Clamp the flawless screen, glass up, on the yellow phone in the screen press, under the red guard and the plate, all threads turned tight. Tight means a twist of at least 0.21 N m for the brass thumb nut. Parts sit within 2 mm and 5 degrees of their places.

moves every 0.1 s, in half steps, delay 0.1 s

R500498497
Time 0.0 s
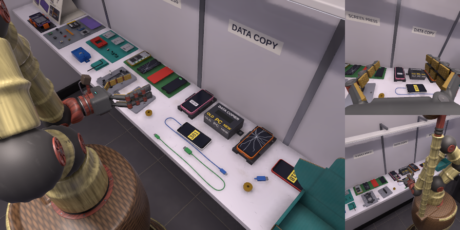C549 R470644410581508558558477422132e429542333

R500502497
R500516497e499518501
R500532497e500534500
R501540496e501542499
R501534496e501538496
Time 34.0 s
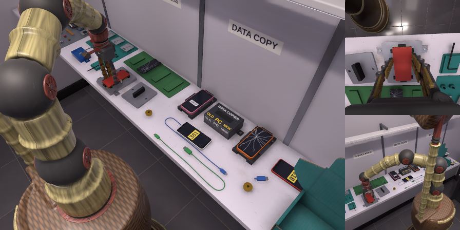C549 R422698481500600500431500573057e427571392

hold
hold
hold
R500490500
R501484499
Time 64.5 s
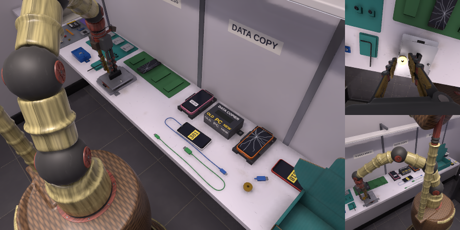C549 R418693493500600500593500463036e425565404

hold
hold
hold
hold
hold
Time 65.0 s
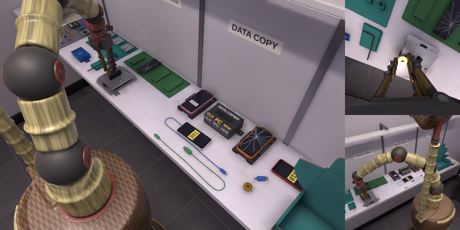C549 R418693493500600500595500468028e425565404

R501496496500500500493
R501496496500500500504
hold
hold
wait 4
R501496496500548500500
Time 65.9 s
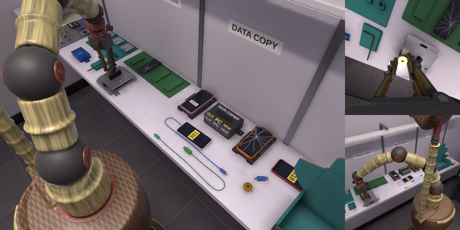C549 R418693493500600500595500468027e425565404

R501496496500598500500
R501496496501620499500
R501496496500620497500
R501496496499620499500
R501496496500622500500
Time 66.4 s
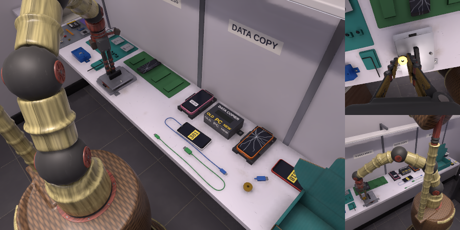C549 R418693493500600500536500407027e424565404

R501496496500622500500
R501496496499622499500
R500496494499622499500
R500496494499620499500
R500496494500620500500
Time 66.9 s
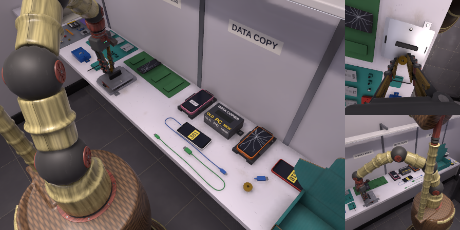C549 R418693493500600500433500426027e424565404

R500496494500620500500
R500496494500620500500
R500496494499620499500
R500496494499622499500
R499496496499622499500
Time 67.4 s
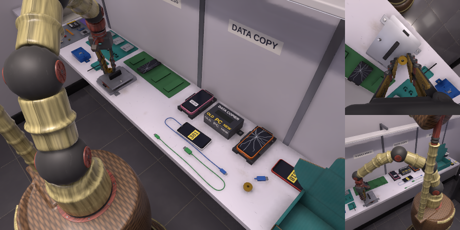C549 R418693493500600500403500525027e425565404

R499496496500620500500
R499496496500620500500
R499496496499620499500
R499496496499620499500
R497496497499620499500
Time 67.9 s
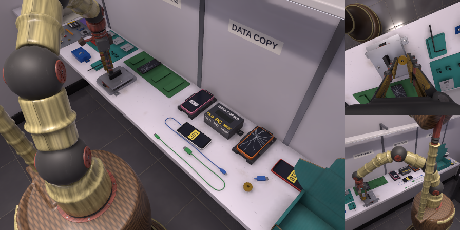C549 R418693493500600500478500598027e425565404

R497496497500620500500
R497496497500620500500
R499496499500620500500
R500496497500620500500
R500496497500612500510
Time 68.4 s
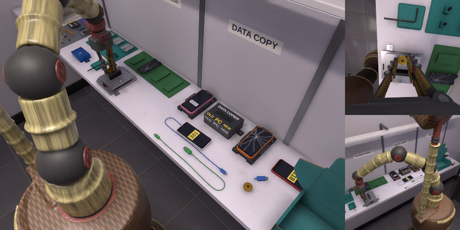C549 R418693492500600500577500564027e425564404

R500496497500572500509
R500496497500528500500
hold
hold
hold
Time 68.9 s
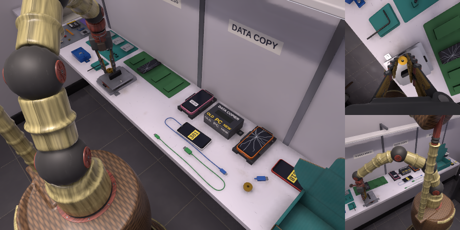C549 R418693493499600500597501526031e425564404

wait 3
R500496497
hold
hold
R500496497500452500500
R500496497500402500500
R500496497500380500500
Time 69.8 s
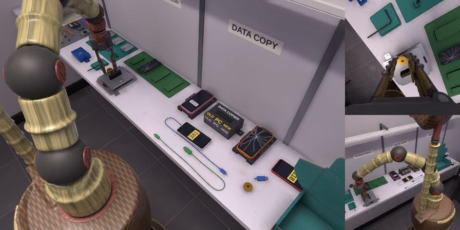C549 R418693493500600500588501547036e425564405

R500496497501378501500
R500496497501378501500
R500496497500380500500
R500496497500380500500
R500496497500380500500
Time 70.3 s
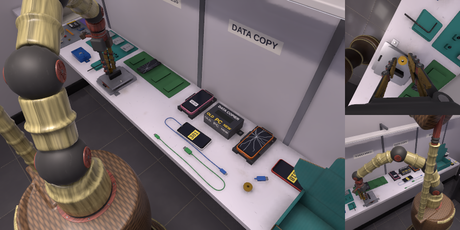C549 R418693493500600500497500600036e424564405

R500496497501378501500
R500496497500378503500
R501496496499380501500
R501496499500380500500
R500496497501378501500
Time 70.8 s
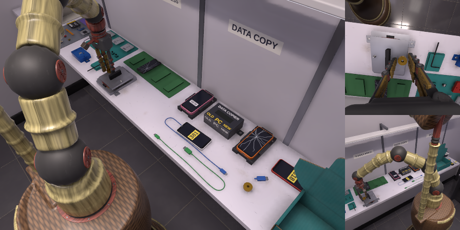C549 R418693493500600499409500542036e424564405

R500496497501378501500
R501496496500380500500
R500496497500380500500
R500496497500378500500
R500496497501378501500
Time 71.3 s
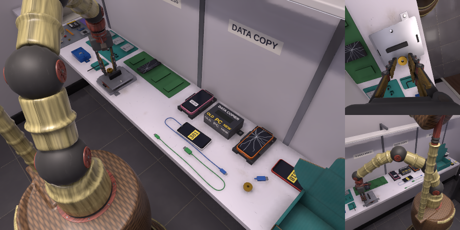C549 R418693493500600500422500438036e424564405

R500496497501380501500
R500496497500380500500
R500496497500378500500
R499496496500378500500
R500496497501380501500
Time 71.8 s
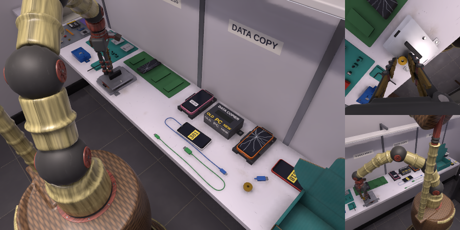C549 R418693493500600500521500402036e424564405

R500496497501380501500
R500496497500380500500
R500496497500386500486
R500496497500428500500
R501496496500474500500
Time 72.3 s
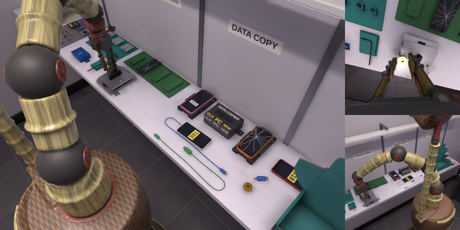C549 R418693493500600500595500469036e424564405

R501496496500496500500
R500496497
hold
hold
hold
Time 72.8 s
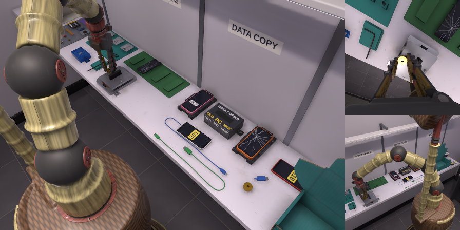C549 R418693493500600500596500474028e424564405

R500496497500500500493
R500496497501500501504
Re500520503
hold
hold
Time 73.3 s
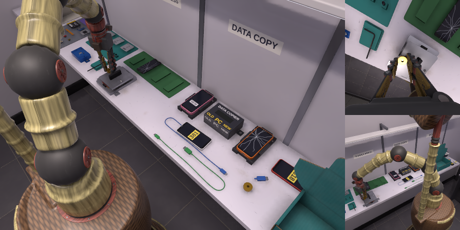C549 R418693493500600500596500474027e424565404

hold
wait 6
R500496497500548500500
R500496497500598500500
R500496497500620500500
R500496497500620500500
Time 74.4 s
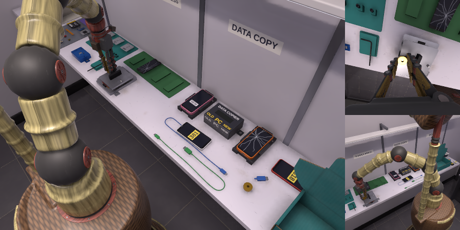C549 R418693493500600500575500434027e425564404

R500496497500620500500
R500496497499622499500
R500496497499622499500
R500496497499620499500
R500496497500620500500
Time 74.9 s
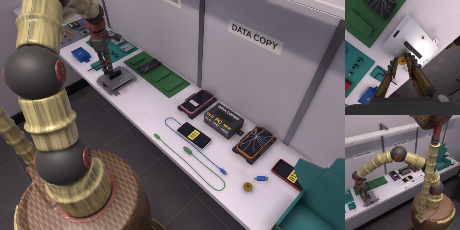C549 R418693493500600500475500403027e424564404

R500496497500622500500
R500496497499622499500
R500496497499620499500
R500496497500620500500
R500496497501622499500
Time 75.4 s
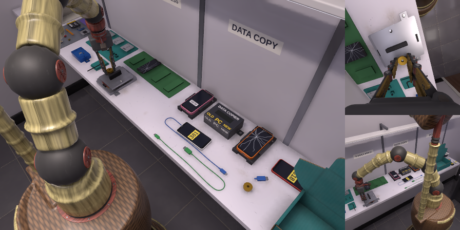C549 R418693493500600500402500479027e424564405

R500496497501622499500
R500496497501622499500
R500496497500620497500
R500496497500620497500
R500496497500620497500
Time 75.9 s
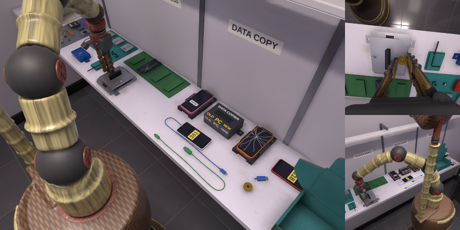C549 R418693493500600500437500578027e424564405

R500496497500622500500
R500496497500622500500
R500496497499622499500
R500496497499620499500
R500496497499620499500
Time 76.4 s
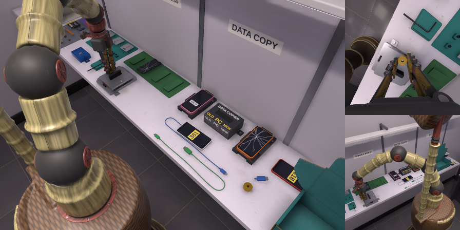C549 R418693493500600500542500591027e425564405

R500496497499622499500
R500496497499614499510
R500494497500572500509
hold
R499496496500504500500
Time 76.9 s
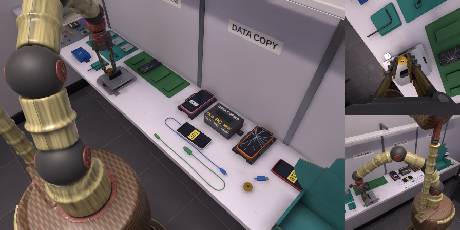C549 R418693493499600500596501527031e425564405

hold
hold
hold
R501496496
hold
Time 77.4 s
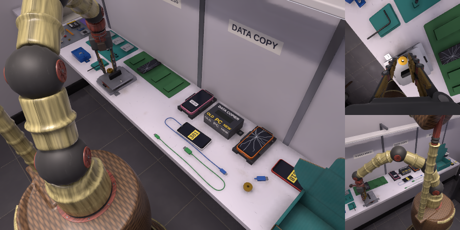C549 R418693493499600500596501526036e425564405

hold
hold
R500496497500454500500
R500496497500408500500
R500496497500388500500
R500496497501386501500
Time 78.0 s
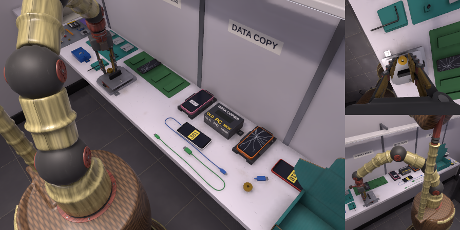C549 R418693493500600499577500564036e424564405

R500496497501386501500
R501496496500386500500
R501496496500386500500
R500496497500386500500
R500496497501388501500
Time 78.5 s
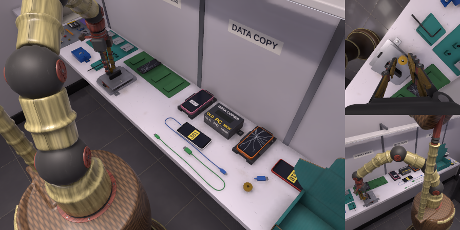C549 R418693492500600500483500599036e424564405

R500496497500388503500
R500496497499386501500
R501496499500386500500
R500496497500386500500
R500496497501386501500
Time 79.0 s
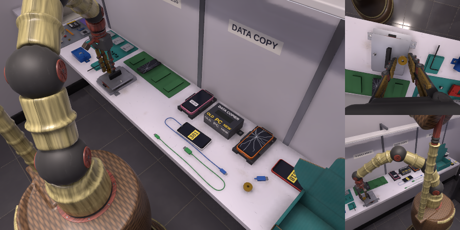C549 R418693493500600500407500536036e424564405

R500496497501386501500
R500496497500388500500
R500496497500386500500
R500496497500386500500
R500496497501386501500
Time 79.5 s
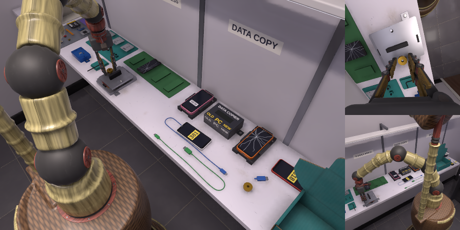C549 R418693493500600500422500438036e424564405

R500496497501386501500
R501496496500388500500
R500496497500388500500
R500496497500386500500
R500496497501386501500
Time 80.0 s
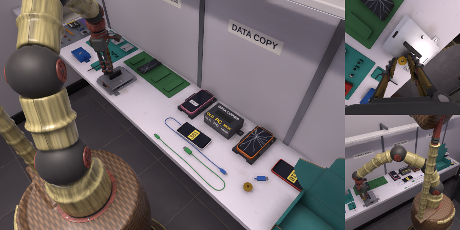C549 R418693493500600500514500401036e424564405

R499496496501386501500
R500496497500386500500
R500496497500386500500
R500496497500394500486
R501496496500434500500
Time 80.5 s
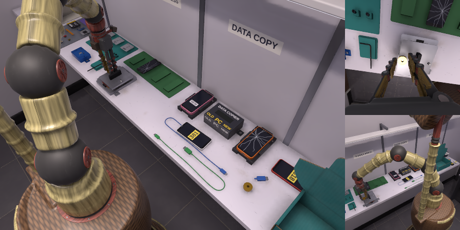C549 R418693493500600500592500462036e424563405

R500496497500474500500
hold
hold
hold
R501496496
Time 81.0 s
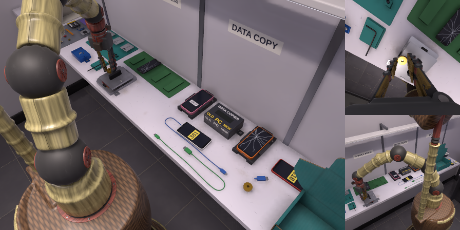C549 R418693493500600500598500481028e424564405

hold
R501496496500502500493
R501496496500500500504
R501496496500500500500
hold
hold
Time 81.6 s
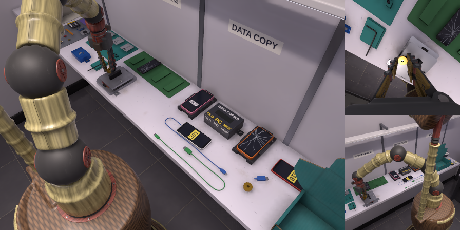C549 R418693493500600500598500481027e424563405

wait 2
R501496496500550500500
R501496496500600500500
R501496496500622500500
R501496496500624500500
R501496496500624500500
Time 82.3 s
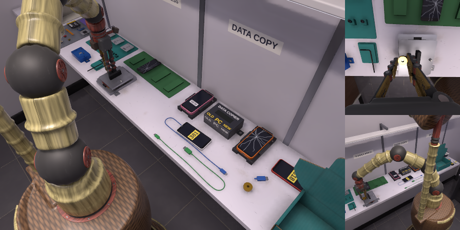C549 R418693493500600500556500417027e425563405

R501496496499624499500
R500496494499624499500
R500496494500624497500
R500496494499622499500
R500496494500622500500
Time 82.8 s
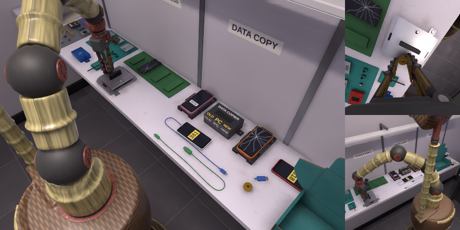C549 R418693493500600500449500414027e424563405

R500496494500624500500
R499496496500624500500
R499496496499622499500
R499496496499622499500
R499496496500622500500
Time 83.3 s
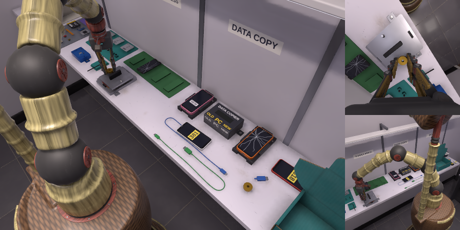C549 R418693493500600500400500508027e424563405

R500496497501624499500
R500496497500624500500
R500496497500622500500
R500496497499622499500
R500496497499622499500
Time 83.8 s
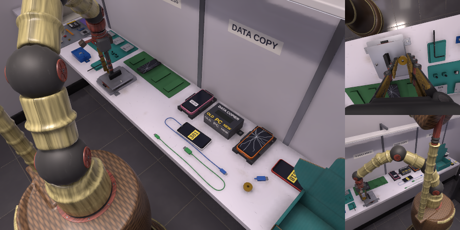C549 R418694492500600500464500593027e425563405

R500496497500622497500
R500496497500622497500
R500496497499624499500
R501496499500624500500
R503496497500622500500
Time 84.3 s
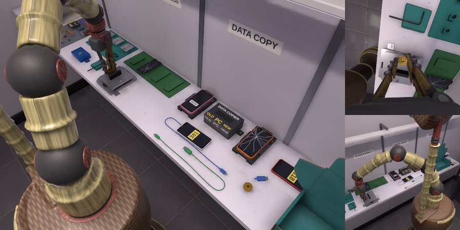C549 R418694493500600500569500573027e424563405

R501496496500614500510
R501496496500574500509
Re497528500
Re499528501
R500496497
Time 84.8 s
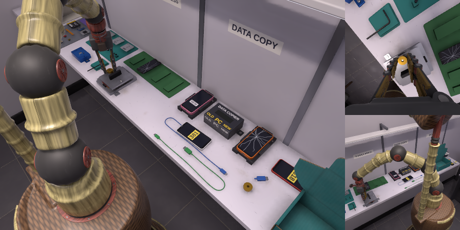C549 R418693493499600500597501526037e425564405

hold
hold
hold
hold
R500476497
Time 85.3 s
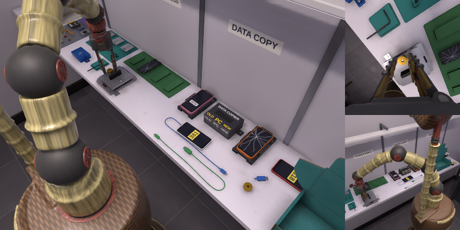C549 R418694493499600500596501527036e425564405

R503454494
R513430484
R527422467500500500510
R550434443500496500500
R570460420499492499500
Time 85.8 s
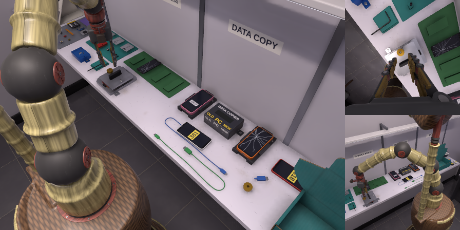C549 R424678487499600501596500528036e428554395

R581482409499488499500
R583492410500486500500
R584498409499482499500
R583498407499480499500
R583498407499476499500
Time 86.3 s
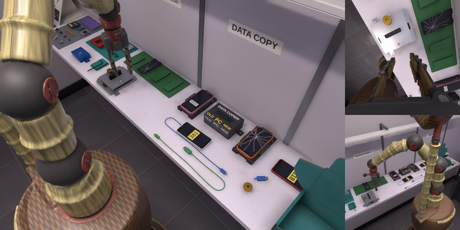C549 R446676463500600501591500541046e435545377

R583498407499474499500
R584498409499472499500
R583498407497472500500
R583498407499472499500
R584498409499472499500
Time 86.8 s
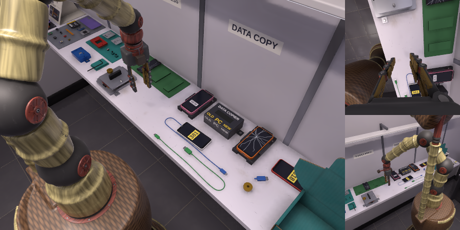C549 R468676439499600501579500562046e441540361

R584498409499470499500
R584498409499470499500
R584498409499472499500
R584498409499472499500
R584498409499472499500
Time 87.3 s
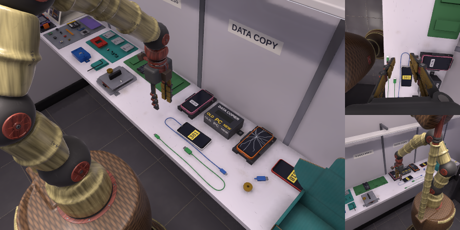C549 R490676416499600501560500580046e444538350

R584498409497472497500
R584498409499472496500
R584498409500472497500
R585498407499470499500
R585498407497470497500
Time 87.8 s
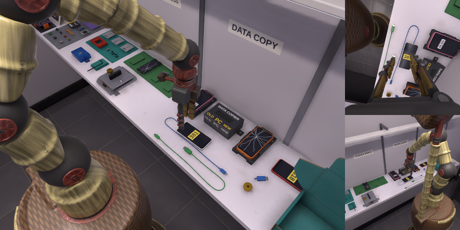C549 R512676392499600501537499593046e448538344

R585498410497472497500
R585496410499472499500
R587496409499474499500
R585498407497476497500
R584498409497480497500
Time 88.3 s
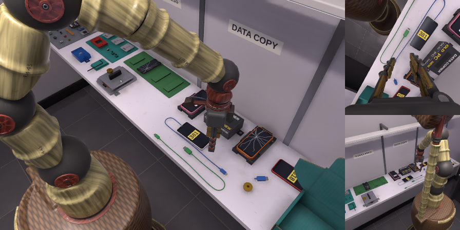C549 R534676368499600501514499599046e458539341

R585500410499484499500
R581514414499486499500
R574530422497490497500
R556546440497494497500
R535554462497496497500
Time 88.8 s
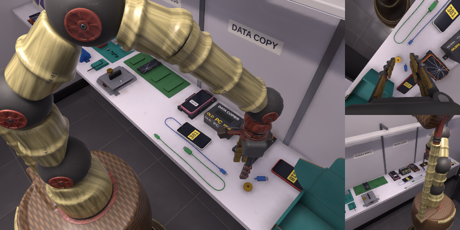C549 R554682347499600501503499600046e474545337

R515548481
R506534494
R499518499
R497506500
Re492524500
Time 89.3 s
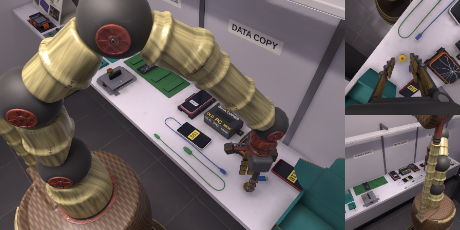C549 R556691345500600500502500600046e480549337

hold
hold
Re500514500
Re500514500
Re500512500
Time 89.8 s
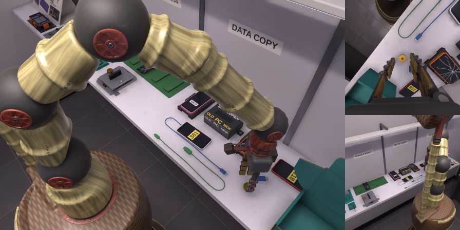C549 R556691345500600500502500600046e479550337

hold
hold
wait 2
R496498501
hold
hold
